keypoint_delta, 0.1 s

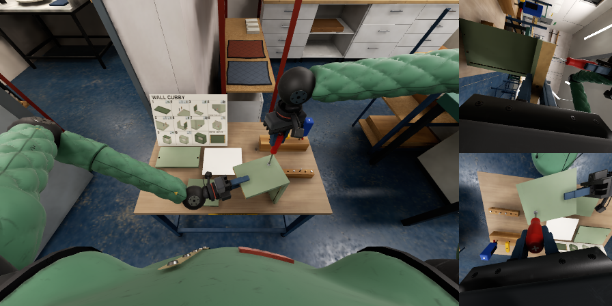R 162 467 380, 0 100 0, -94 0 -33, 27. L 64 628 311, 94 -1 34, -1 -100 0, 16. Base. Head 0 54. Camera 859, 0 82 57, 100 0 0

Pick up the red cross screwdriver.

R499505500476500492526501509 L500499500500518500499487500 B500500500
